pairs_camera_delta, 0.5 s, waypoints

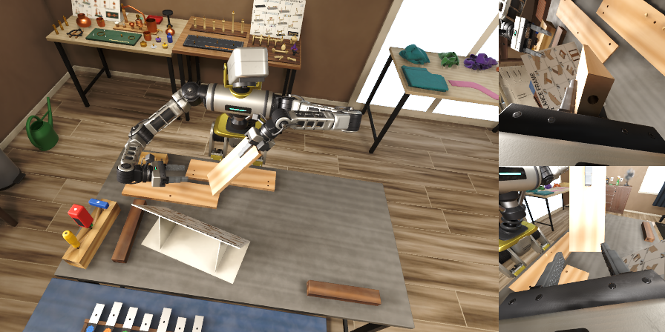R -262 30 1111, 91 1 42, 34 57 -75, 66. L -22 -43 1102, -66 61 44, 68 25 69, 18. Base. Camera 1921, 8 -62 -78

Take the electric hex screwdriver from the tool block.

R: position x=-105 y=+12 z=-32 rotation rx=-27.7 ry=-15.9 rz=+12.3 | L: position x=+0 y=-1 z=-1 rotation rx=-0.1 ry=-0.3 rz=+0.2 grip=-18 | base forward=+0 left=+0 turn_left=+0.0
